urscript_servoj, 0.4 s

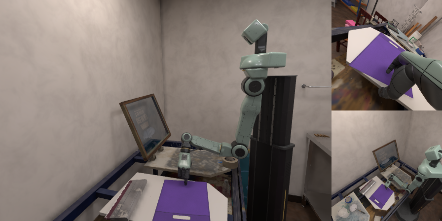R joints 40 3 103 39 -101 -79, 458 -146 18, 2 2 -100, 66 75 3, 34, tips 19 20 149, 19 93 150, 8 52 90, -13 48 80. Torso joints 795. Camera 1008 742 671, -42 -89 -19, -90 44 -4
servoj([0.6935, 0.0569, 1.7945, 0.6880, -1.7703, -1.3739])
rq_move(180)
set_thumb([0.019, 0.020, 0.149])
set_index([0.019, 0.093, 0.150])
set_middle([0.008, 0.052, 0.090])
set_ring([-0.013, 0.048, 0.080])
set_torso([0.795])

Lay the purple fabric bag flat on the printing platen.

servoj([0.8845, 0.0544, 1.7091, 0.8528, -1.8185, -1.5364])
rq_move(183)
set_thumb([0.020, 0.020, 0.149])
set_index([0.019, 0.091, 0.151])
